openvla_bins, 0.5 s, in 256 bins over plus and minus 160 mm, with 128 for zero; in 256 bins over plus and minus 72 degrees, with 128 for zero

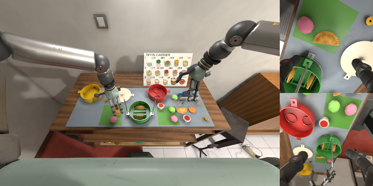R 244 -40 560, -38 59 71, 25 81 -54, 69, tips 0 -44 145, 23 102 129, 0 42 146, -23 102 129. L -169 57 649, -1 61 79, -37 -74 57, 95, tips 0 57 145, 23 -103 129, 0 -56 147, -23 -102 129. Base. Head 0 52. Camera 700, 0 -61 -79

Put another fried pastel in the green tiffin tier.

128 128 128 128 128 128 141 128 128 128 128 128 128 128 128 128 128 128 128 128 163 172 128 128 128 194 128 128 128 128 128 128 128 128 128 128 128 128 128 128 128 128 128
